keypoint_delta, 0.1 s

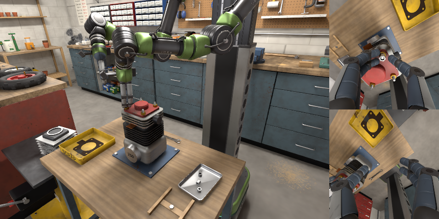R -282 239 834, 0 100 0, -28 0 96, 70, tips 0 -45 145, 12 43 147, -12 43 146. L -162 293 680, -6 100 -3, -31 1 95, 18, tips 0 18 145, 12 -17 147, -12 -17 146. Base. Camera 549, -2 44 90, 100 4 0

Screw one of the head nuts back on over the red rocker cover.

R500500500501500495499500504t500500500i500500500m500500500 L494500500488500489532500510t500500500i500500500m500500501 B500500500
